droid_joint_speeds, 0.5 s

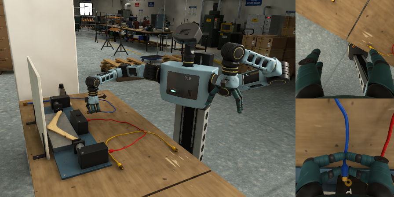R joints 109 114 -115 111 79 -85 -64, 299 -534 829, 1 -1 -100, 45 89 -1, 0, tips 19 -6 107, 19 7 108, -19 12 107, -19 -12 107. L joints 150 63 -121 104 -59 107 -51, 395 307 1121, 0 0 -100, 0 -100 0, 112, tips 19 66 131, 19 -66 131, -19 -66 131, -19 66 131. Torso joints 629. Base. Camera 1346 497 1466, -81 -48 -34, -52 85 4

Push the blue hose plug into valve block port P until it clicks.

[0.02, -0.10, -0.09, -0.10, 0.01, 0.08, 0.01, 1.00, 0.000, 0.000, 0.000, 0.000, 0.000, 0.000, 0.000, 0.000, 0.000, 0.000, 0.000, 0.000, 0.00, 0.00, 0.00, 0.00, 0.00, 0.00, 0.00, 0.00, 0.000, 0.000, 0.000, 0.000, 0.000, 0.000, 0.000, 0.000, 0.000, 0.000, 0.000, 0.000, 0.000, 0.000, 0.000, 0.000]
